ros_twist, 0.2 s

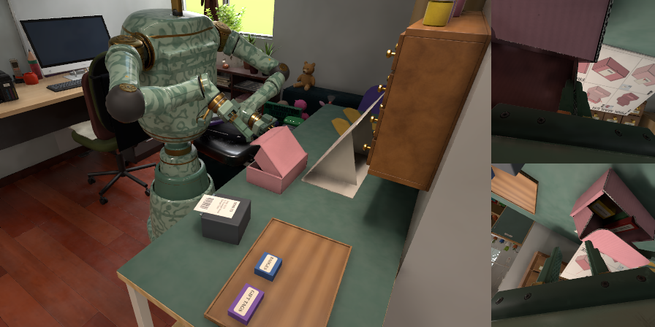R 457 -124 201, 74 16 -65, -56 67 -48, 40. L 494 91 109, 96 -1 -27, 1 100 0, 2. Base. Camera 926 -889 629, -45 73 -52, 84 54 2

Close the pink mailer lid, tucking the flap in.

right_twist: {linear: {x: 0.010, y: 0.104, z: 0.000}, angular: {x: -0.47, y: 0.26, z: 0.45}}
right_gripper: {position: 0.040}
left_twist: {linear: {x: 0.000, y: 0.000, z: 0.000}, angular: {x: 0.00, y: 0.00, z: 0.00}}
left_gripper: {position: 0.000}
cmd_vel: {linear: {x: 0.000, y: 0.000}, angular: {z: 0.00}}
